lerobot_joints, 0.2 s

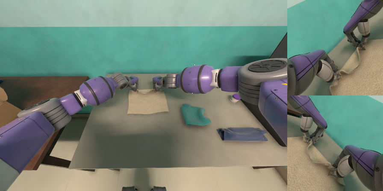R joints 109 26 -120 74 38 -23 71, 656 -83 30, 16 6 -98, 91 37 17, 3, tips 13 35 125, 17 53 126, 5 52 127, -12 47 122. L joints 81 26 -71 73 36 -42 34, 656 58 31, 17 -7 -98, -91 37 -18, 1, tips 14 -36 125, 22 -51 126, 5 -52 126, -13 -47 121. Torso joints 439. Base. Head 0 49. Camera 161 0 520, 66 0 -75, 0 -100 0
{"right_j1.pos": 108.9, "right_j2.pos": 26.5, "right_j3.pos": -119.5, "right_j4.pos": 74.0, "right_j5.pos": 38.5, "right_j6.pos": -22.9, "right_j7.pos": 71.1, "right_grip.pos": 3, "right_thumb_x.pos": 13.4, "right_thumb_y.pos": 34.8, "right_thumb_z.pos": 125.2, "right_index_x.pos": 16.6, "right_index_y.pos": 53.2, "right_index_z.pos": 125.9, "right_middle_x.pos": 5.0, "right_middle_y.pos": 51.7, "right_middle_z.pos": 126.6, "right_ring_x.pos": -12.0, "right_ring_y.pos": 47.0, "right_ring_z.pos": 121.9, "left_j1.pos": 81.3, "left_j2.pos": 25.7, "left_j3.pos": -71.0, "left_j4.pos": 73.3, "left_j5.pos": 35.7, "left_j6.pos": -41.6, "left_j7.pos": 34.4, "left_grip.pos": 1, "left_thumb_x.pos": 14.5, "left_thumb_y.pos": -35.6, "left_thumb_z.pos": 124.8, "left_index_x.pos": 21.7, "left_index_y.pos": -51.2, "left_index_z.pos": 125.9, "left_middle_x.pos": 5.5, "left_middle_y.pos": -51.7, "left_middle_z.pos": 125.9, "left_ring_x.pos": -12.9, "left_ring_y.pos": -46.8, "left_ring_z.pos": 121.2, "t1.pos": 439.0, "forward.pos": 0.0, "left.pos": 0.0, "turn_left.pos": 0.0, "pan.pos": 0.1, "tilt.pos": 48.8}

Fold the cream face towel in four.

{"right_j1.pos": 108.8, "right_j2.pos": 26.5, "right_j3.pos": -119.4, "right_j4.pos": 74.1, "right_j5.pos": 38.3, "right_j6.pos": -23.1, "right_j7.pos": 71.2, "right_grip.pos": 0, "right_thumb_x.pos": 18.0, "right_thumb_y.pos": 61.8, "right_thumb_z.pos": 114.2, "right_index_x.pos": 19.6, "right_index_y.pos": 39.7, "right_index_z.pos": 119.9, "right_middle_x.pos": 4.5, "right_middle_y.pos": 46.2, "right_middle_z.pos": 122.6, "right_ring_x.pos": -12.5, "right_ring_y.pos": 50.9, "right_ring_z.pos": 122.4, "left_j1.pos": 81.3, "left_j2.pos": 25.7, "left_j3.pos": -71.0, "left_j4.pos": 73.4, "left_j5.pos": 35.6, "left_j6.pos": -41.6, "left_j7.pos": 34.4, "left_grip.pos": 0, "left_thumb_x.pos": 17.9, "left_thumb_y.pos": -60.6, "left_thumb_z.pos": 114.4, "left_index_x.pos": 19.7, "left_index_y.pos": -37.7, "left_index_z.pos": 120.4, "left_middle_x.pos": 4.5, "left_middle_y.pos": -47.2, "left_middle_z.pos": 122.4, "left_ring_x.pos": -13.4, "left_ring_y.pos": -51.3, "left_ring_z.pos": 122.2, "t1.pos": 439.0, "forward.pos": 0.0, "left.pos": -0.1, "turn_left.pos": 0.0, "pan.pos": 0.1, "tilt.pos": 48.8}
